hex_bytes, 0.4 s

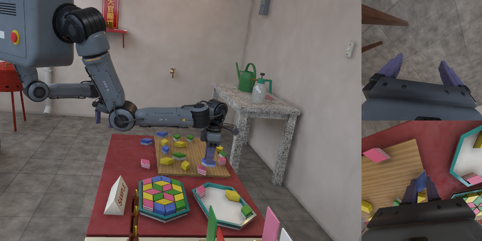R 168 502 1130, 0 100 0, 4 0 -100, 26. L -374 577 1644, 0 100 0, -83 0 56, 94. Base. Camera 1340, 3 30 95, 99 -11 0

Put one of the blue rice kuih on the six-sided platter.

8ECC5181D8037FDA6EC0C800800800800800800000800800800
